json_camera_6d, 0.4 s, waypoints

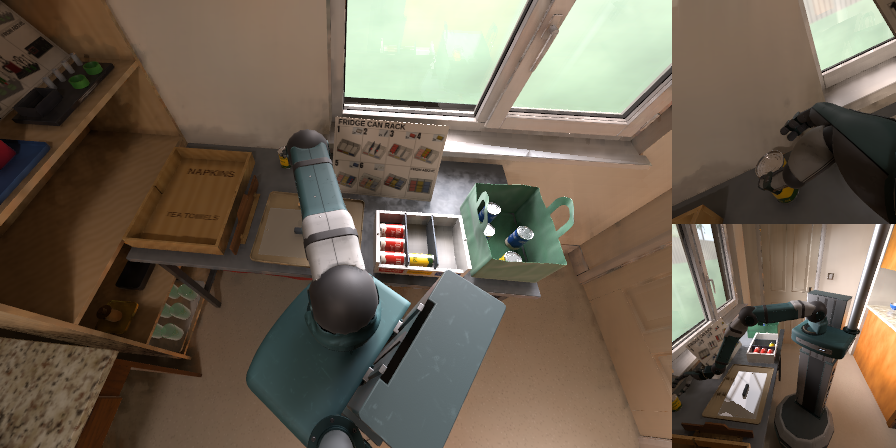R -193 -312 1161, -72 -24 65, 61 -68 42, 70, tips 15 4 125, 21 89 126, 4 89 125. Base. Head -52 58. Camera 1742, 0 -53 -85
{"arm": {"position": [-0.193, -0.312, 1.161], "rotation": [-0.342, -0.695, -0.632, 0.606, -0.677, 0.416], "gripper": 0.070, "thumb": [0.015, 0.004, 0.125], "index": [0.021, 0.089, 0.126], "middle": [0.004, 0.089, 0.125]}, "base": [0.000, 0.000, 0.000], "head": [-0.910, 1.014]}

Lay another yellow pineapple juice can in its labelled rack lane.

{"arm": {"position": [-0.197, -0.318, 1.167], "rotation": [-0.316, -0.694, -0.647, 0.612, -0.670, 0.420], "gripper": 0.070, "thumb": [0.015, 0.004, 0.125], "index": [0.021, 0.089, 0.126], "middle": [0.004, 0.089, 0.125]}, "base": [0.000, 0.000, 0.000], "head": [-0.904, 1.013]}
